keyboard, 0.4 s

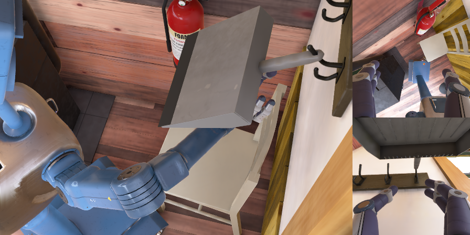R 134 822 481, 41 -90 -12, -27 1 -96, 56, tips 0 -37 145, 12 36 147, -12 36 147. L -346 931 1041, 7 100 6, 65 -1 -76, 126, tips 0 75 146, 12 -74 147, -12 -74 147. Camera 2372, -7 89 45, 100 8 0

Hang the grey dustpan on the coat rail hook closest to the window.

esc
